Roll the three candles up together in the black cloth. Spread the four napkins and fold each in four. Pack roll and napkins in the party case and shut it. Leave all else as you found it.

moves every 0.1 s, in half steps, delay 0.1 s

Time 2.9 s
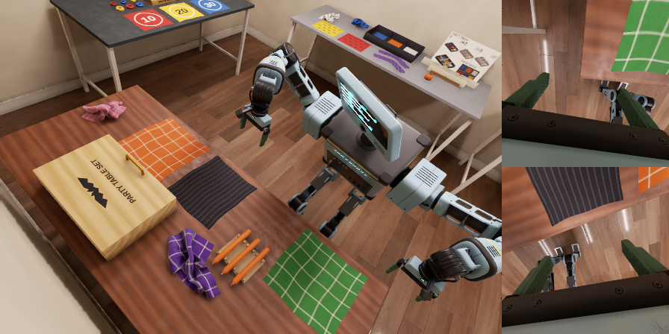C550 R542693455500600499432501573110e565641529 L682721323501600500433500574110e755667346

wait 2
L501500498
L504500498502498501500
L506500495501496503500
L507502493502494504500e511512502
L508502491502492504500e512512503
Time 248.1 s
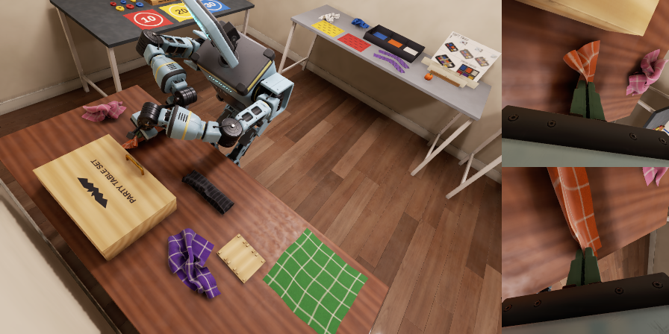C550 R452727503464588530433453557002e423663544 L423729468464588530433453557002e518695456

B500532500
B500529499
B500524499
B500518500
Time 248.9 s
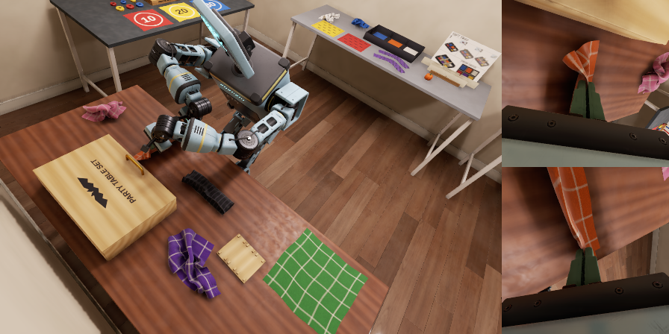C550 R467727490464588531433453557002e438663531 L438729455464588530433453557002e533695443

B500501500
hold
hold
hold
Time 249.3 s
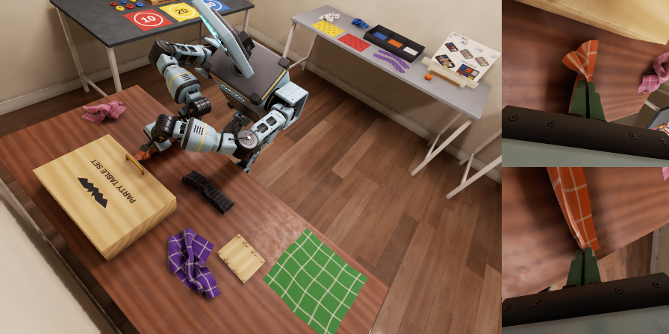C550 R467727490464588530433453557002e438663531 L438729455464588530433453557002e533695443

hold
hold
R506506495 L506506495
R511512491 L511512491
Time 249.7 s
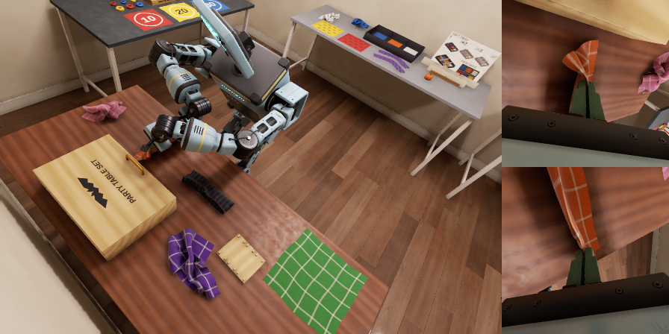C550 R467727490464588530433453557002e438663531 L438729455464588530433453557002e533695443

R517520485498500499500 L517520485499500497500
R522524481 L521524483
R523526480497500498500 L523528480499500497500
R523528480 L523528480497500498500
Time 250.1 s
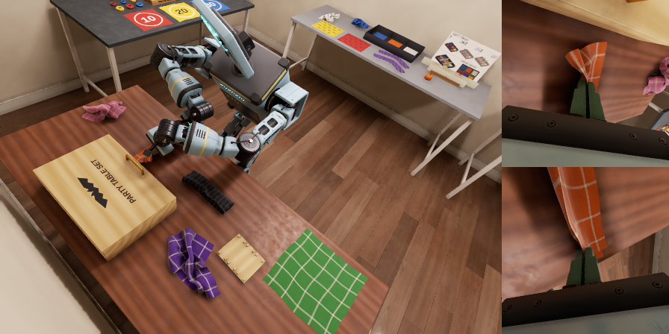C550 R470731487465589530433454558002e440665528 L441733452465589530432454557002e536697441

R521530480498498496500 L522530481497500498500
R521530480498498496500 L522530481498500496500
R522530481497500498500 L521530480498500496500
R522532481497500498500 L521532480498500496500
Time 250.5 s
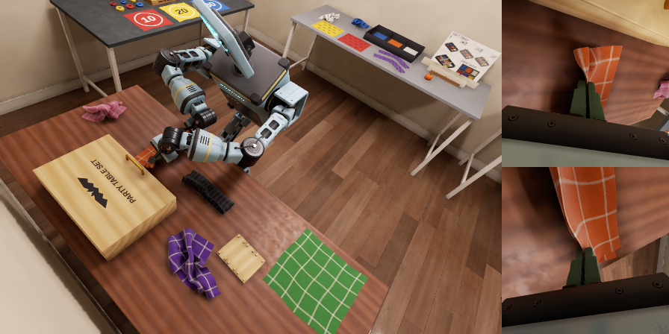C550 R475738483467590528431456558002e444670524 L446739448467590528431456558002e541700439

R520532482497500498500 L521532483
R518532484497500498500e517516485 L518532484498500499500
R516526487e515512488 L516526487498500499500
R511518491e510510492 L511518491498500499500
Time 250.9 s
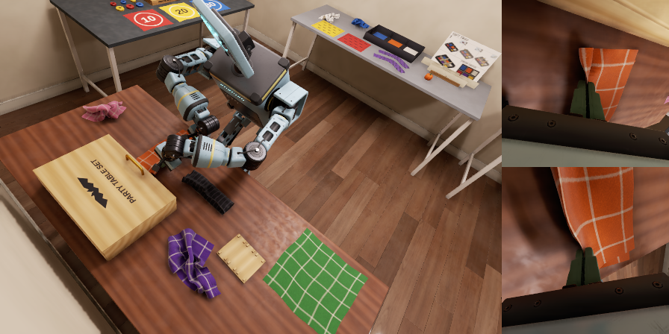C550 R480745478468591526431459559002e448675520 L451747444469591527431459559002e545704437

Re504504498
R501504498
L500500500
hold
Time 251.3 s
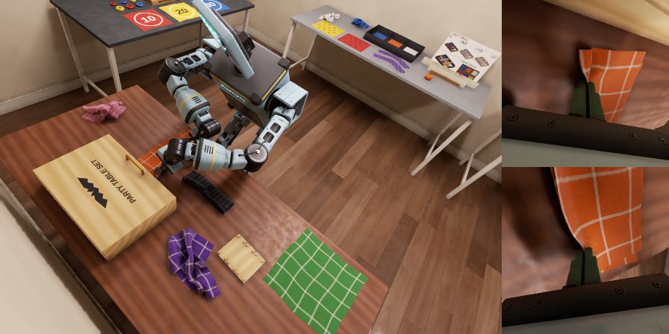C550 R481747477469591526430459559002e449676519 L452748443469591526430459559002e546705436

hold
hold
hold
R501498498499500497522 L503498499499500497522
R505498496498500496500 L505498496498500496500
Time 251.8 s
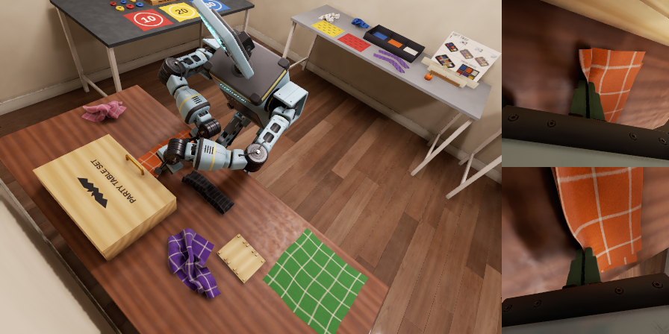C550 R482747477469592526430460559010e449676519 L452748443470592526430460559006e545705437

R509498494495500494500 L507496493495500494500e500484500
R511498491492500490500 L512496489491500492500e498478499
R513498487491500489500 L515498488491500489500
R516500487490500486500 L516502487490500486500
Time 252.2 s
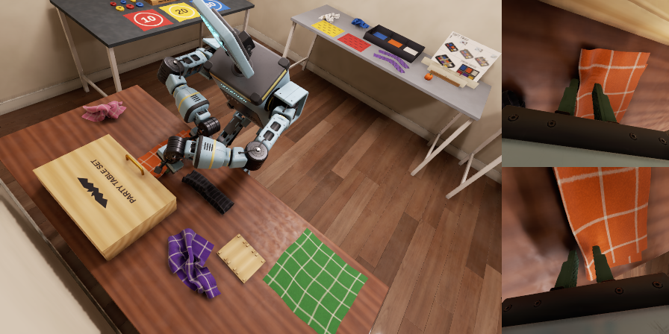C550 R484746475475595521428467561024e447676520 L455748441475595521428467561024e545701436

R517502485488500485500 L517502485488500485500
R517502485487500487500 L517500485487500487500
R516498487487500487500 L517498485487500487500
R515492488489500488500 L515492488489500488500
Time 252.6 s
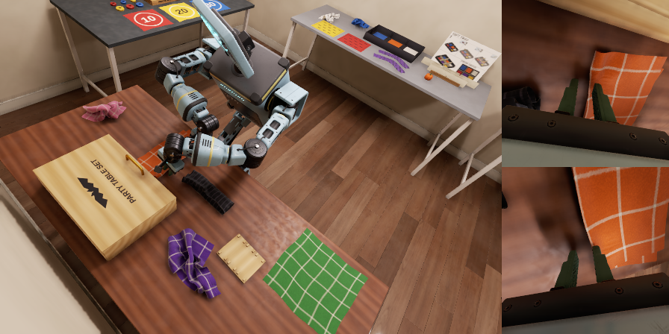C550 R487746473484598514425479563024e445677521 L458748438484598514426479563024e544699437

R510480492492500490500 L508480491492500490500
R505468496494500491500 L504468498494500491500
R497458501493500493500 L498458503493500493500
R493456507495500494500 L493456507495500494500
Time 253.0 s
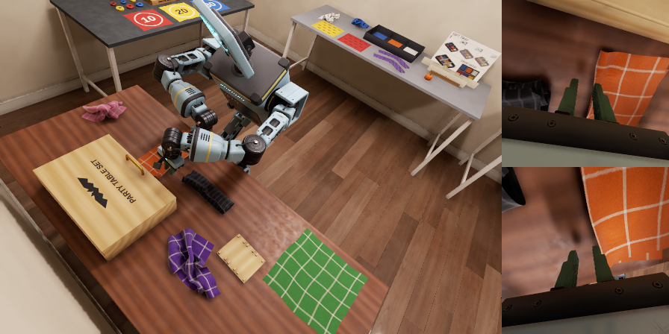C550 R489741471492599508424489564024e442676523 L460743437491599508424488564024e542695438

R487456513495500494500e475474526 L485454512495500494500
R482454516495500494500e471472531 L482454516493500493500
R478452519494500491500e466478535 L478452521494500491500
R478454519494500491500 L478454519496500492500
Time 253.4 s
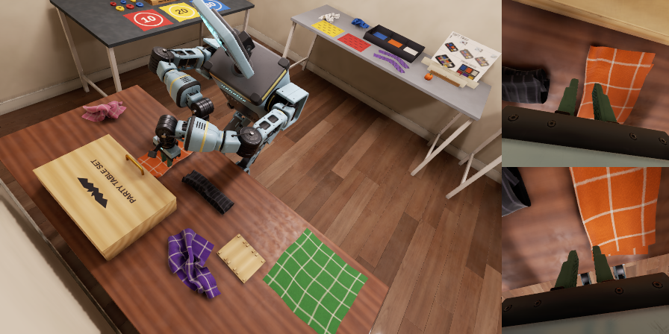C550 R485731474496600503424495565024e437671529 L456733439496600503424495565024e536689442

R483464515496500495500 L483464515495500494500
R489474509498500496500 L489476509
R495486504 L495488504
L497496501
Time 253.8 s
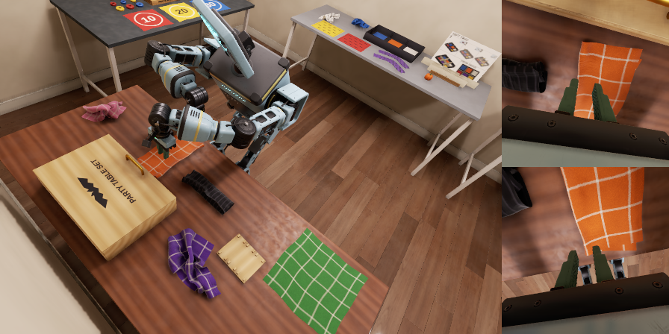C550 R482724477501600500424500565024e431668535 L453725442500600500424500565024e529683447

R500500500
hold
R499502502500500500526 L500500500498500499526
R494502501500496500500 L502502501500504500500
R489502505500492500500 L503502499500508500500
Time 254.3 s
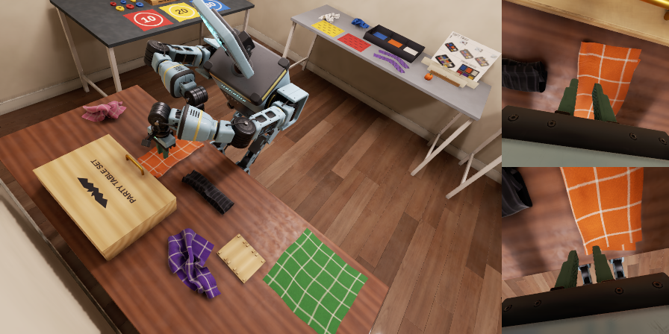C550 R482724477501600500423500564036e430668536 L453725442500600500424500565036e529683448

R480502508498484499500 L506504499501516503500
R472504513496476499500 L507504500501522503500e515496488
R465506515496472499500 L511504502501528503500
R462506517498468499500 L512504503501534503500
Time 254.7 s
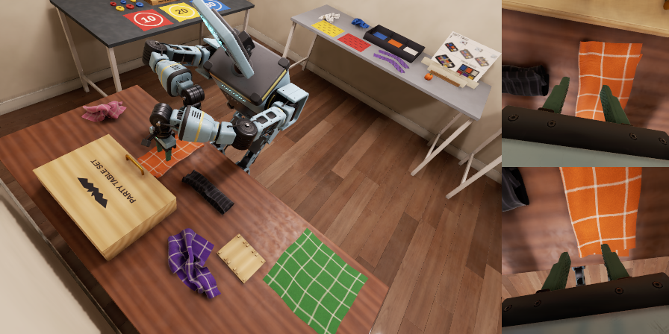C550 R478724479501600499417502555050e427669539 L454726442499600500431499573050e531683446

R459506518498466499500 L512508503502534504500
R457506517497466498500 L511506502502534504500
R456506519497466498500 L511504502501536503500
R458506520497466498500e473508540 L512506503501534503500
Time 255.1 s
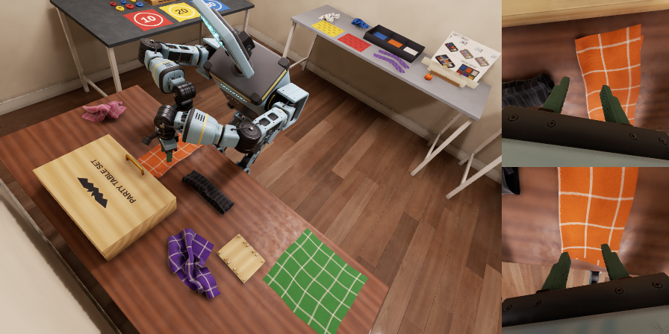C550 R469726482503600497406504533050e420672546 L456727443496600502452497588050e535684443

R459506518497466498500 L513506502502534504500
R460506516496466499500 L513506502502534504500
R461506515496466499500 L511506505499534504500e517502490
R463508511496466499500 L510508507499534504500e517502490
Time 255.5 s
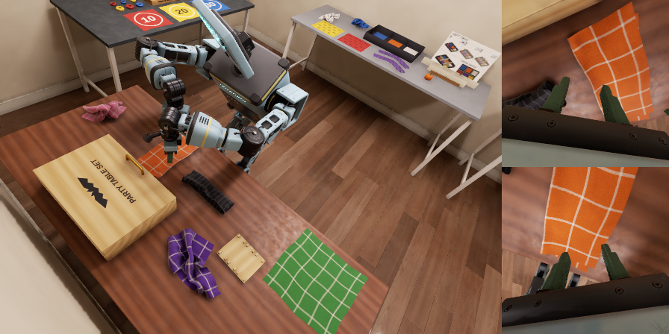C550 R460727486505600495400506508050e414675554 L459728443494600504476495597050e538687440

R472510503496466499500 L509508511499534504500e514506490
R479512495497468501500 L509512516499534504500e513512492
R483510489496470499500 L507510519499534504500e512508493
R487512487496470499500 L507512522501534506500
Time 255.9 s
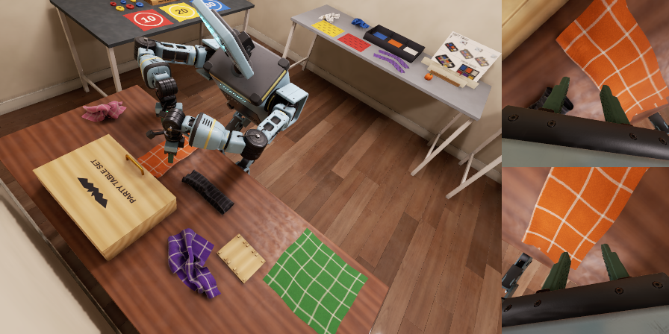C550 R453729486507599493402506479050e411679559 L461730446492600505506495600050e542688438

R487514487496470499500 L507516522500534507500
R487510484493470500500 L504512522498534506500
R488514485493470500500 L506512523498534506500
R488512485493472500500 L506512523498534506500
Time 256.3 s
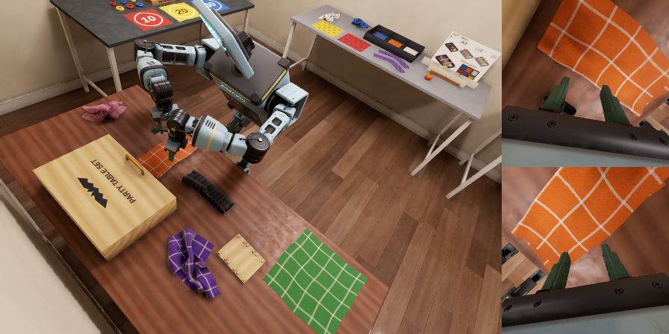C550 R450732483510599490410505458050e411683558 L462733451489599507531496595050e544691436

R488512482494472501500 L507512522498534506500
R488514485496470499500 L506512523499534504500
R490514486496470499500 L506514523499532504500
R490516486496474499500 L505518521499530504500e507508497
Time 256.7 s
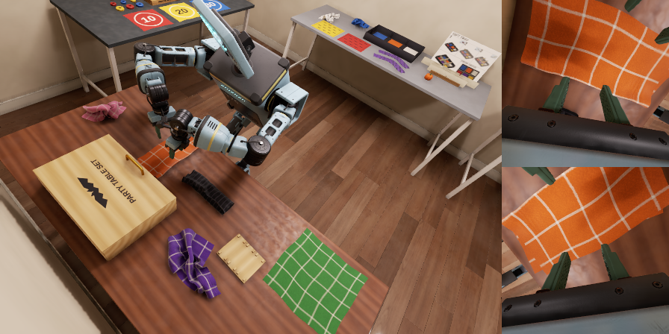C550 R448735480513599489421503438050e411686558 L464736456487599510555499584050e546694436

R492522487496480499500 L503522517499524504500
R497528491496486499500 L501528513499518504500
R500534493497490501500 L499534509501510503500
R502536494e502512494 L498536506
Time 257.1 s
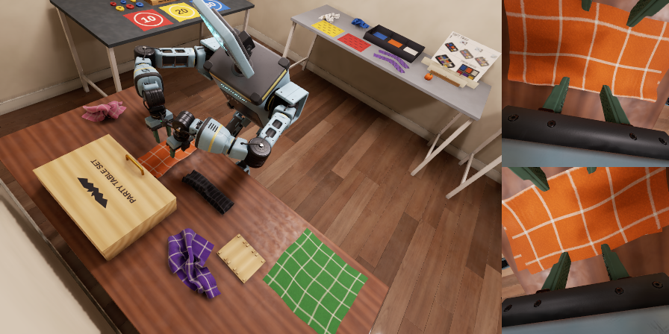C550 R446740478515598488431501428050e411690557 L464741460485598511568501573050e547697435

R502534497e502510494 L498532503
R501526498e500510500 L499528502500500500500
R500518500 L499518502
R500514500 L500512500
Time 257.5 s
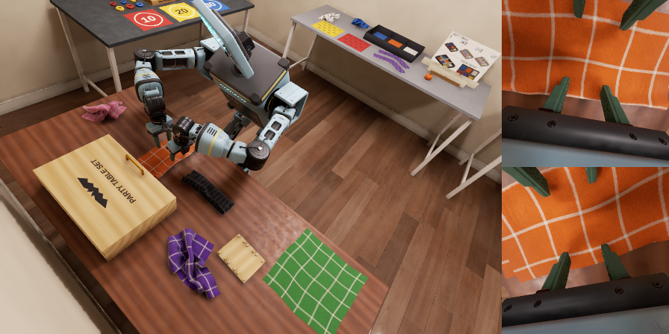C550 R447746477514598487431501427050e411692556 L464748460485598512568501573050e547700436

R500510500 L500510500
hold
hold
R502500501
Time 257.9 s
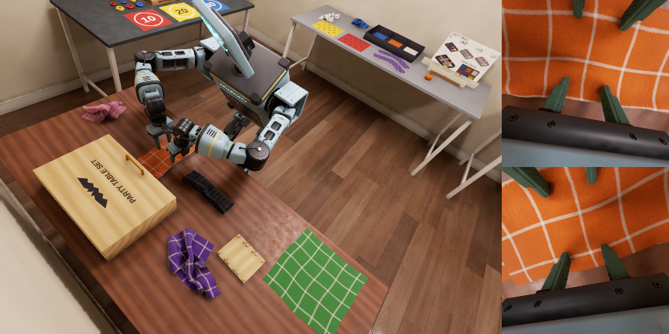C550 R447748477514598488431501427050e411692556 L464750460485598512568501573050e547701436

hold
hold
hold
R500504500 L500504500
R500506500 L498506499
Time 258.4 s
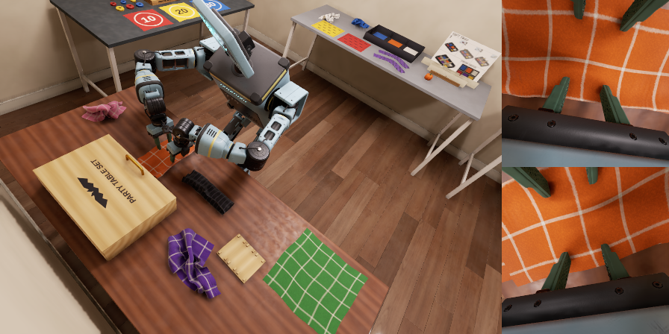C550 R447748477514598487431501427050e411693556 L464749461485598512568501573050e547701436

R500508500 L497508501
L499506502
L500508500
hold
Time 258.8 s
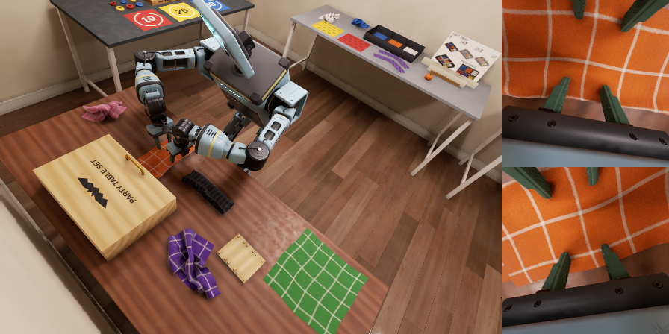C550 R447748477514598487431500427050e411693556 L464750461485598512568501573050e547701436

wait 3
R501508498500500500497 L500508500500500500497
R500508500500500500497
R500506500501500498497 L498506499500500500497
R500508500501500498497
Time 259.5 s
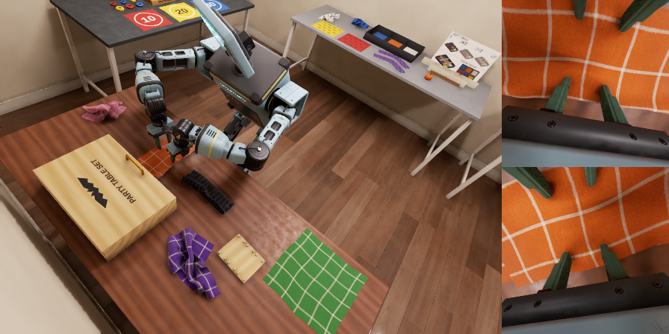C550 R447748477514598487431500427047e411693556 L464750461486598513568501573044e546702436

L498506499497500501497
R500508500500500500497
L498508499500500500497
R500508500503500499497
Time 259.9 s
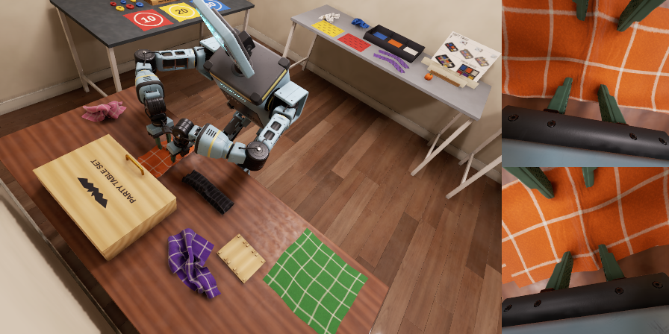C550 R447748477514598487431500427042e411693556 L464750461486598512568501573039e546702436

L498506499499500502497
R500508500500500500497
L499508497500500500497
R500506500501500498497
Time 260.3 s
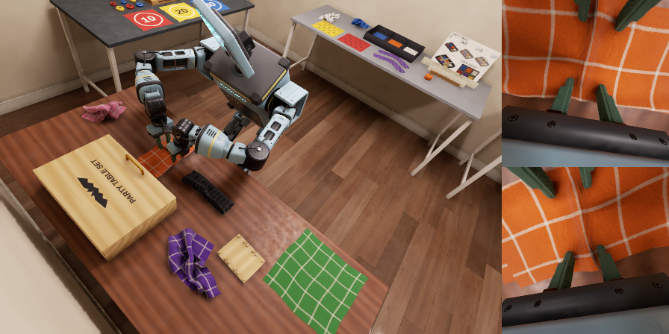C550 R447748477514598487431500427037e411693556 L464750461486598512568501573034e546702436

R500508500 L498506499500500500497
R500508500500500500497
L498508499499500502497
R500508500501500498497
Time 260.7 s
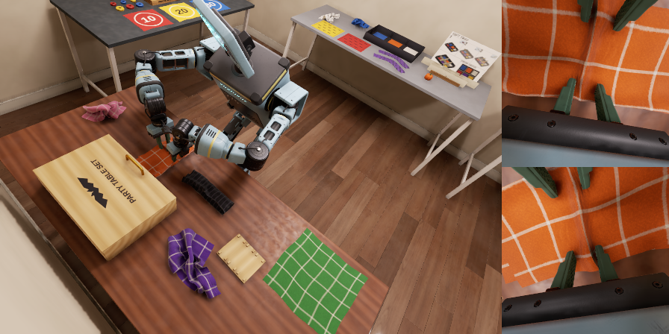C550 R447748477514598487431500427032e411693556 L464750461486598512568501573029e546702436

L501506498498500499497
R498508499502500501497
L498508499500500500497
R500508500500500500497
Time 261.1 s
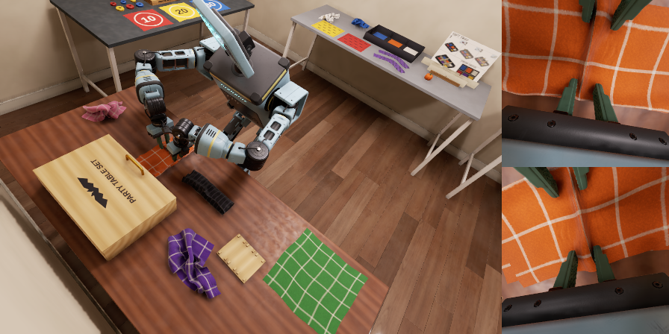C550 R447748476514598487431500427026e411693556 L464750461486598512568501573024e546702436

L499508497499500502497
R499508502501500498497
L499508497500500500497
R500508500500500500497
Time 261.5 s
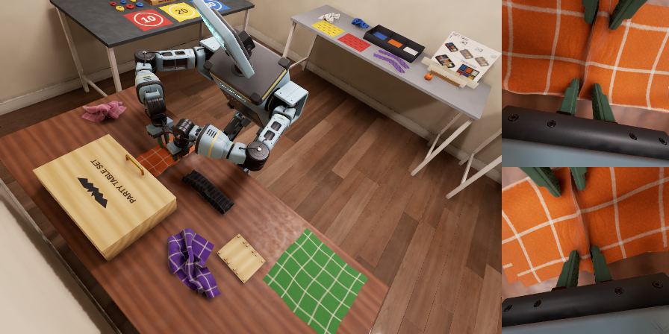C550 R447748477514598487431501427021e411693556 L464750461485598512569501573019e546702436

L498506499500500500497
R500508500502500501497
L499508497498500499497
R500508500501500498497
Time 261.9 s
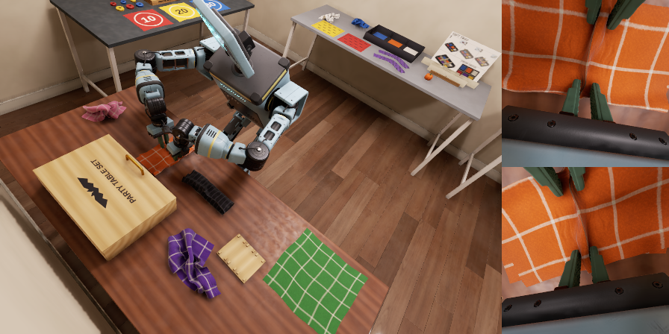C550 R447748477514598487431500427016e411693556 L464750461486598512569501573014e546702436

L498508499500500500497
R497508501500500500497
L499506497500500500497
R500508500500500500497
